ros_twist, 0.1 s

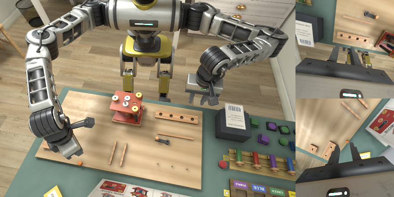R 594 -198 143, 0 0 -100, 75 66 0, 32. L 402 218 184, 0 0 -100, -13 -99 0, 32. Base. Camera 758 60 742, -53 -4 -84, -7 100 0

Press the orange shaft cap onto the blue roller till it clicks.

right_twist: {linear: {x: 0.066, y: -0.054, z: -0.167}, angular: {x: 0.00, y: -0.01, z: 0.72}}
right_gripper: {position: 0.032}
left_twist: {linear: {x: 0.000, y: 0.000, z: 0.000}, angular: {x: 0.00, y: 0.00, z: 0.00}}
left_gripper: {position: 0.032}
cmd_vel: {linear: {x: 0.000, y: 0.000}, angular: {z: 0.00}}
